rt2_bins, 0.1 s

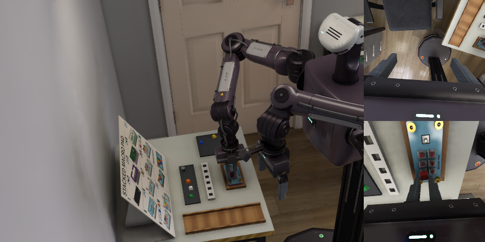R 358 -219 56, 4 17 -98, -98 22 0, 15. L 402 192 443, 0 0 -100, 0 -100 0, 110. Base. Camera 877 1077 1532, -20 -74 -65, -94 33 -9

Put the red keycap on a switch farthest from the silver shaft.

0 129 129 126 128 128 128 220 128 128 128 128 128 128 0 128 128 128
